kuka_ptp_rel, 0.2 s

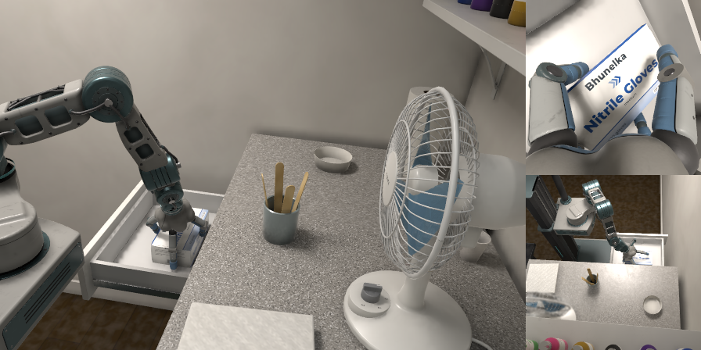R joints -42 104 65 99 -27 5 24, 504 -182 62, 47 6 -88, 14 -99 0, 115, tips 0 -65 157, 98 0 156, 0 69 158, -111 0 148. Torso joints 577. Camera -472 -535 844, 87 10 -49, 15 -99 7

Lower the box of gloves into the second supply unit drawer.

PTP_REL {A1 0.04, A2 -0.06, A3 0.18, A4 -0.06, A5 0.02, A6 -0.11, A7 -0.03}
GRIP(99.7)
SET_thumb({thumb_x 0.0, thumb_y -2.6, thumb_z 0.3})
SET_middle({middle_x 0.0, middle_y 3.8, middle_z 0.6})
SET_ring({ring_x 0.2, ring_y 0.0, ring_z 0.3})
